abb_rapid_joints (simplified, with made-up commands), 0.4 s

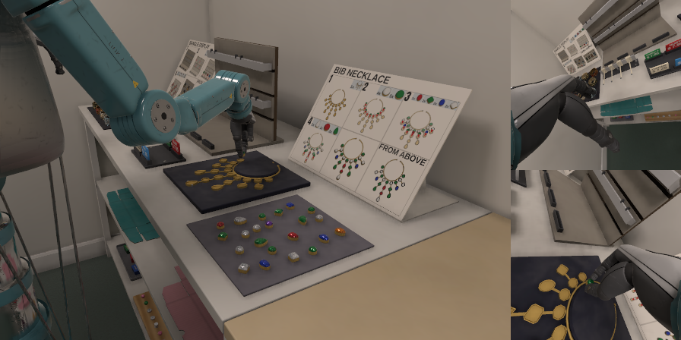R joints 26 13 -6 76 20 -61 -9, 561 -264 48, 0 1 -100, 98 18 0, 3, tips 15 34 124, 16 60 126, 6 44 66. L joints 8 40 -1 143 32 -101 32, 372 283 238, 0 0 -100, -100 0 0, 96, tips 15 12 123, 21 -106 124, 4 -106 125. Torso joints 399. Base. Camera -297 -807 418, 80 47 -39, 51 -86 0
T_ROB_R: MoveAbsJ [26.2,12.9,-6.0,76.3,20.0,-61.3,-8.8], v10, fine, tool0;
T_ROB_R: g_MoveTo 3.2;
T_ROB_R: Set_thumb [15.2,33.8,124.4];
T_ROB_R: Set_index [15.7,59.9,126.0];
T_ROB_R: Set_middle [6.4,44.0,66.4];
T_ROB_L: MoveAbsJ [7.9,39.5,-1.3,143.0,32.0,-100.6,31.8], v10, fine, tool0;
T_ROB_L: g_MoveTo 96.0;
T_ROB_L: Set_thumb [15.2,12.0,123.1];
T_ROB_L: Set_index [21.2,-105.7,124.2];
T_ROB_L: Set_middle [4.1,-106.2,125.3];
Set_torso [399.0];
Set_base [0.0,0.0,0.0];

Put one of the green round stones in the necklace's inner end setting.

T_ROB_R: MoveAbsJ [29.5,12.3,-10.1,69.4,19.7,-56.5,-6.7], v80, fine, tool0;
T_ROB_R: g_MoveTo 0.0;
T_ROB_R: Set_thumb [16.1,40.3,122.9];
T_ROB_R: Set_index [16.6,53.8,124.4];
T_ROB_R: Set_middle [6.3,44.0,66.2];
T_ROB_L: MoveAbsJ [7.7,39.5,-1.2,142.9,32.1,-100.5,31.8], v10, fine, tool0;
